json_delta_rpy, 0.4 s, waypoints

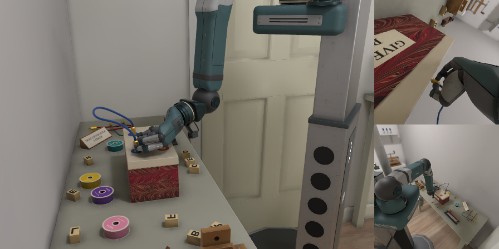R 258 607 928, 77 57 -28, -60 80 -5, 0, tips 17 36 106, 19 58 107, 6 45 63. Base. Camera -278 1175 1241, 52 -79 -32, -84 -55 -2

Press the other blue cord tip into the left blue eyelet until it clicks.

{"arm": {"position": {"x": -0.7, "y": -3.0, "z": -12.0}, "rotation": {"roll": 0.9, "pitch": -1.3, "yaw": 0.1}, "thumb": {"thumb_x": 2.9, "thumb_y": 14.0, "thumb_z": -8.0}, "index": {"index_x": 2.9, "index_y": -15.0, "index_z": -9.9}, "middle": {"middle_x": 0.0, "middle_y": 0.0, "middle_z": -0.1}}, "base": {"forward": 0.1, "left": 0.0, "turn_left": 0.0}}
